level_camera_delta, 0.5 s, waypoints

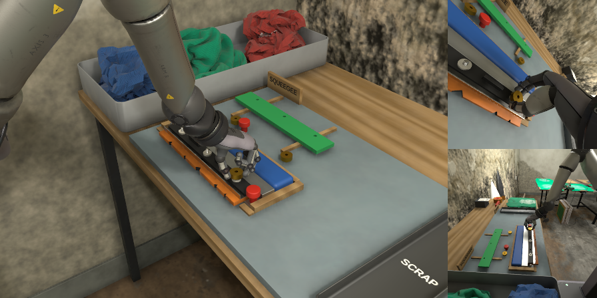R 9 522 683, 0 100 0, 92 0 40, 20, tips 13 21 105, 21 54 106, 6 54 106, -8 36 47. Base. Camera 582, -2 57 82, 100 3 0

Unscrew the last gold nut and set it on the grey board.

R512499505500500500523t499488500i499512500m500511500r500499505 B500500500
